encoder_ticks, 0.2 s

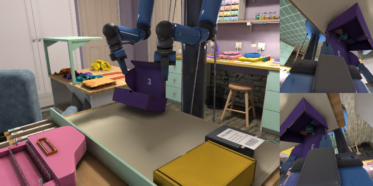R joints -7 10 91 11 -113 40, 463 -127 190, -24 15 -96, -49 -87 -2, 2. L joints -8 10 90 11 -113 40, 463 124 188, -25 -15 -96, 48 -87 1, 2. Torso joints 832. Base. Camera 1333 670 423, -75 -60 -29, -62 78 -3
1965,2165,3083,2178,764,2501,2,1955,2167,3077,2174,766,2506,2,832,0,0,2048

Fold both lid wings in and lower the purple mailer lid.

1938,2163,3088,2150,771,2422,0,1927,2163,3089,2146,772,2428,0,831,0,0,2048
